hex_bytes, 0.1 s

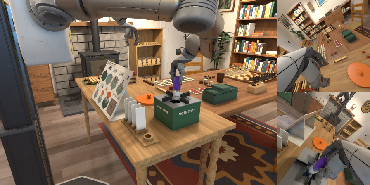R 193 263 888, 0 100 -1, -35 1 94, 31, tips 14 25 134, 26 73 135, 7 73 135, -11 46 60. L -48 105 1257, 0 100 0, -76 0 -65, 47, tips 13 -19 134, 25 -82 135, 6 -82 135, -11 -44 71. Base. Camera 487, -1 34 94, 100 2 0

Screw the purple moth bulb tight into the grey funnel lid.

7F780A7FF8057ED913D758008008008008008008008008008008008008008008008008008008B6800800800800800800800800800800800800800800800
